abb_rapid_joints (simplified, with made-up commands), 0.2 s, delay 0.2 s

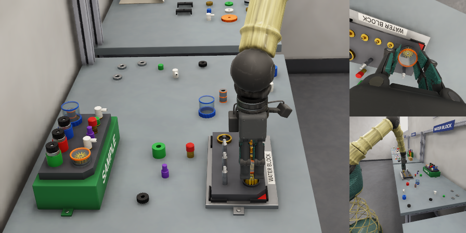R joints 129 -1 30 92 -32 -46 71, 767 46 942, 0 0 -100, 45 90 0, 43. Torso joints 639. Camera 1275 918 1684, -31 -80 -52, -92 39 -5
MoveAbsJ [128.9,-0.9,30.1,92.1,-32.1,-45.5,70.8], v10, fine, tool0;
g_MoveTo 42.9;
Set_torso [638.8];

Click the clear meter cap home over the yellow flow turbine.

MoveAbsJ [127.8,-1.4,29.4,92.0,-32.2,-44.2,70.9], v80, fine, tool0;
g_MoveTo 34.2;
